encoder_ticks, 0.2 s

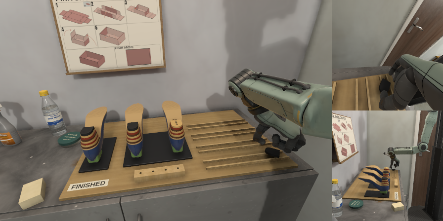R joints 21 3 83 -33 -105 130, 366 -246 51, 7 -13 -99, -88 -47 0, 35, tips 20 18 136, 20 94 137, 8 52 89, -14 48 80. Torso joints 827. Base. Camera 144 282 423, 80 -41 -43, -47 -88 -5
2287,2082,2991,1670,859,3531,35,20,18,136,20,94,137,8,52,89,-14,48,80,827,0,0,2048

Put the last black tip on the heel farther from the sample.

2288,2093,2935,1675,897,3555,30,22,23,129,22,89,131,8,52,89,-14,48,79,827,0,0,2048
